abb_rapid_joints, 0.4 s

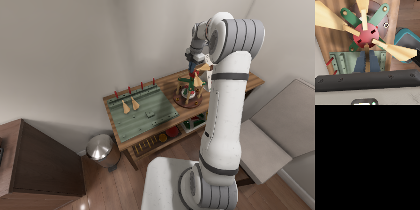R joints -3 36 78 0 66 55, 679 27 284, 0 -1 -100, -80 -61 0, 9. Torso joints 532. Camera -2 159 776, 61 7 -79, 12 -99 0
MoveAbsJ [-2.7,35.9,78.2,-0.4,65.8,55.5], vmax, fine, tool0;
g_MoveTo 8.7;
Set_torso [532.3];

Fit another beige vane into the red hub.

MoveAbsJ [-2.7,36.3,79.0,-0.4,64.6,55.6], vmax, fine, tool0;
g_MoveTo 0.2;
